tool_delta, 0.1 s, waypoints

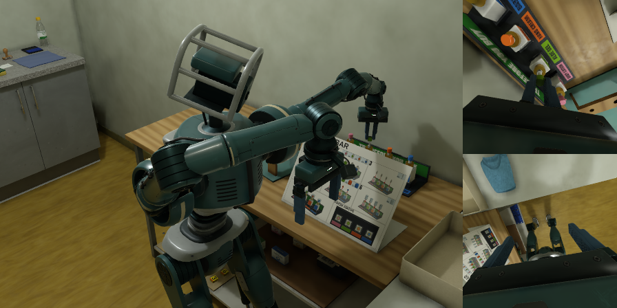R 163 627 843, 0 100 0, -73 0 -69, 110. L 524 917 1690, 0 100 0, -99 0 15, 16. Base. Camera 1073, -2 50 87, 100 4 0

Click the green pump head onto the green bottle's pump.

R500500501 L500500501500500500484
